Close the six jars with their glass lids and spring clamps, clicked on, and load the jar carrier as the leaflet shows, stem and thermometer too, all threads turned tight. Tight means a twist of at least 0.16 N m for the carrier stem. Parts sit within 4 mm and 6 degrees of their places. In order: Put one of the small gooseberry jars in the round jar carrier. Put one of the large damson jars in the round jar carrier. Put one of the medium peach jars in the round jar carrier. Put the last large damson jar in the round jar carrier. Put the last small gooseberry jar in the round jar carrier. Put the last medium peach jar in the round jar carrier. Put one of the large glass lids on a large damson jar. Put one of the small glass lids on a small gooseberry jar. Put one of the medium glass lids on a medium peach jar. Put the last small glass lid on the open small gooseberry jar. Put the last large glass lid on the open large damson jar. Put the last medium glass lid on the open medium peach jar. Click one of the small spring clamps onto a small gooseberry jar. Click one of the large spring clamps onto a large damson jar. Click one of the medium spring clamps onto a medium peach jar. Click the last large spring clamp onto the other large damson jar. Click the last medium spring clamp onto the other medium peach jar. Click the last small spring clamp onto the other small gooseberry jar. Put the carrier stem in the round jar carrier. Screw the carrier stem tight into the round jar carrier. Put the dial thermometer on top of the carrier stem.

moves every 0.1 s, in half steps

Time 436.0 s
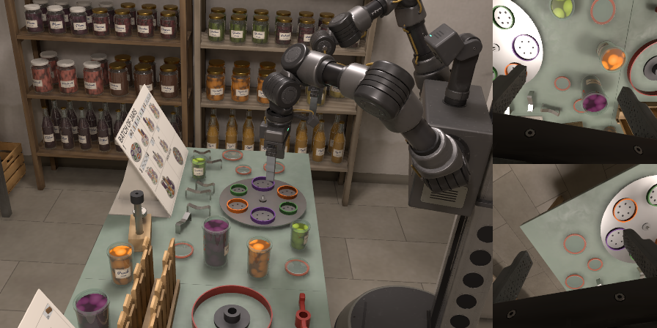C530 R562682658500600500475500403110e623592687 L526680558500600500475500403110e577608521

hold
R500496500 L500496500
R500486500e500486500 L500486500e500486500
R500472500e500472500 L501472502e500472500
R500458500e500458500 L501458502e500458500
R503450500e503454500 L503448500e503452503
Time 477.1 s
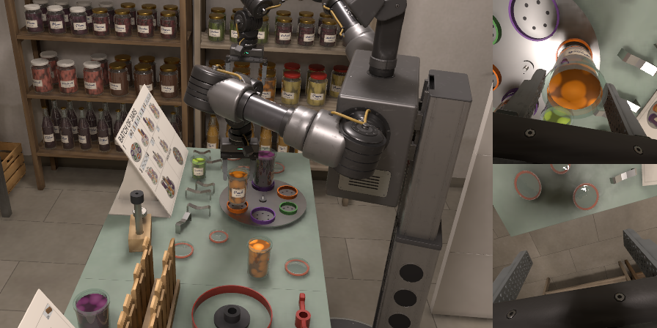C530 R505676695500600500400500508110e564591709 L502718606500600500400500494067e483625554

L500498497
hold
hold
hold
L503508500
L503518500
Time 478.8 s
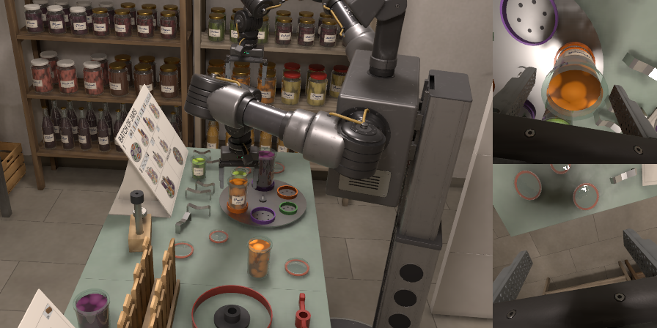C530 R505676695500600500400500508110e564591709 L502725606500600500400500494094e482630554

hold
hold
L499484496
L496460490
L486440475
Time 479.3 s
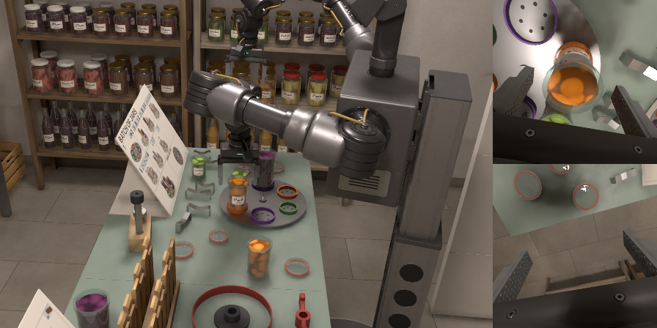C530 R505676695500600500400500508110e564591709 L502721605500600500400500494093e482628553

L475436456500502500500
L460448426500504500500e476452423
L445464400500506500500e468460393
L434474380500506500500e467472370
L429478371500506500500e473478359
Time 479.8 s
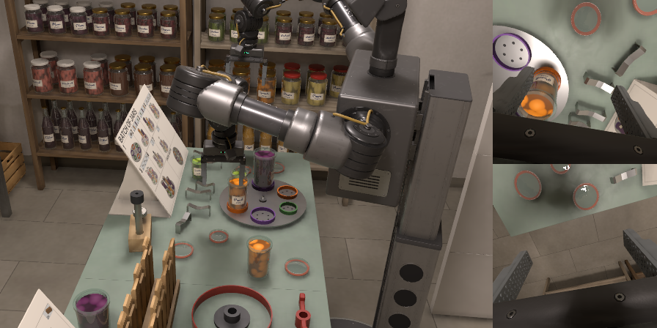C530 R505676695500600500400500508110e564591709 L489710582499600501400499498093e475618531

L429480371499508498500e485478360
L429480371499508498500
L430478373499506498500
L429478371498506501500
L429480371498506501500
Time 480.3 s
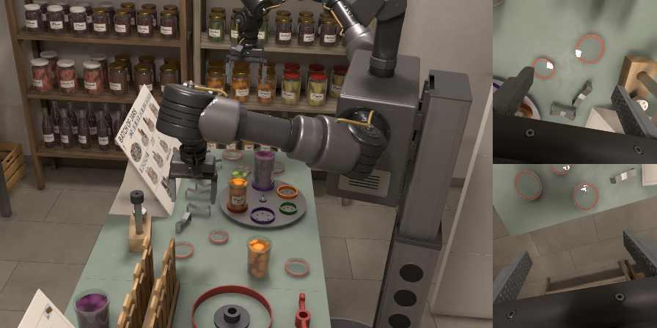C530 R506676695500600500400500508110e564591709 L471705550500600501400500504093e475614496

L429480371498508501500e530488384
L429480371500508500500e535488396
L429480371500506500500
L429486371498506501500
L429492371498506501500
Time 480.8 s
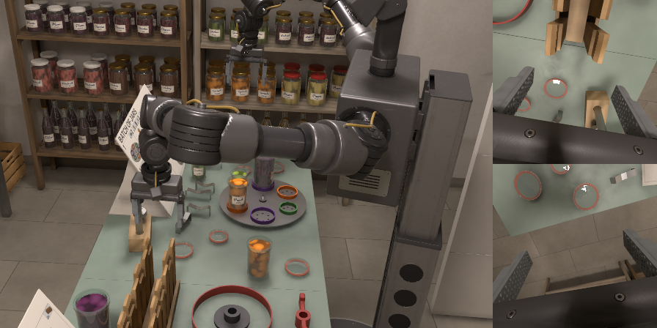C530 R506676695500600500400500508110e564591709 L453700518500600501401500510093e483613470

L427496373498508501500e528504447
L427498370498508501500e523502459
L427500370498506501500e516506470
L427500370498506501500e507510483
L432508379498506501500e499508498
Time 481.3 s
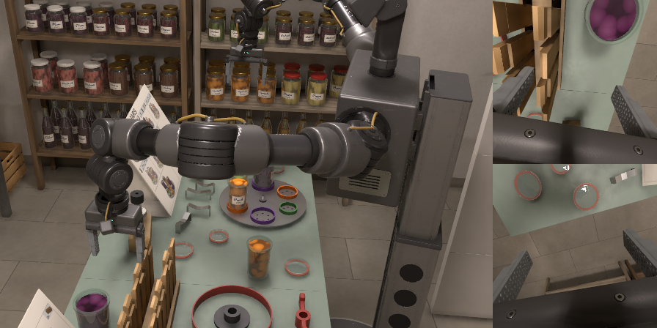C530 R506676695500600500400500508110e564591709 L435700485500600501401500516093e488614459

L437518393498506501500e489518509
L448532415498506501500e482524519
L465548441e480534517
L478546466e485536510
L490530485e491532502
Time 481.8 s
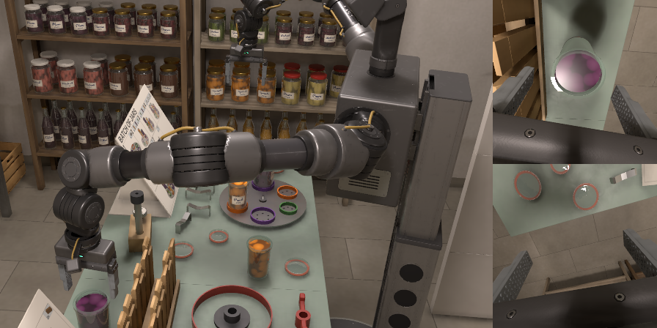C530 R505676695500600500400500508110e564591709 L426709468500600501402500519093e485621462

L495512497
hold
L500500503498500501500
hold
hold
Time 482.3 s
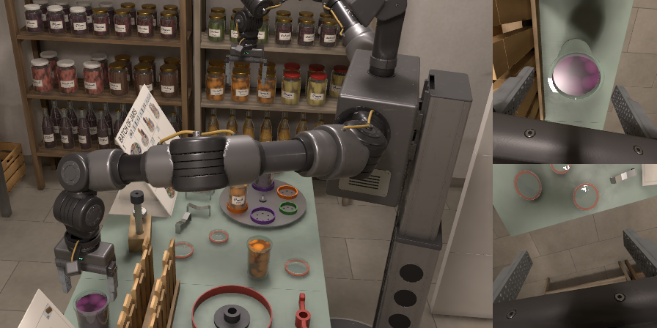C530 R505676695500600500400500508110e564591709 L425710468500600500402500519093e485623462

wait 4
L498500501
hold
hold
hold
L500516506
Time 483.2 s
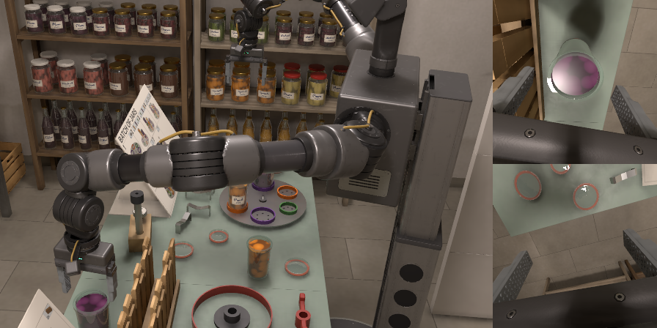C530 R505676695500600500400500508110e564591709 L425710469500600500402500519093e484623462

L499532511
L499546511
L498548507
L500542503
L501530502
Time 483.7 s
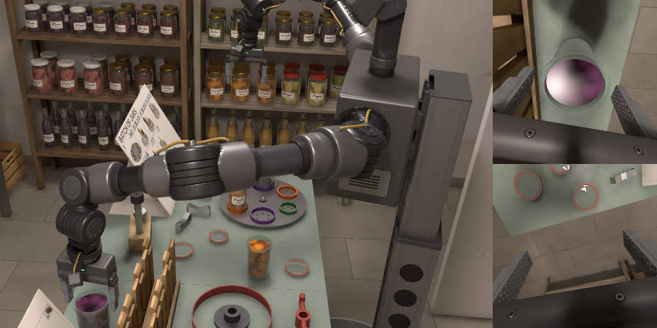C530 R505676695500600500400500508110e564591709 L425720471500600500402500519093e483629464

L501516502
hold
L500500500
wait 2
L500498500500500500460
L500498500500500500460
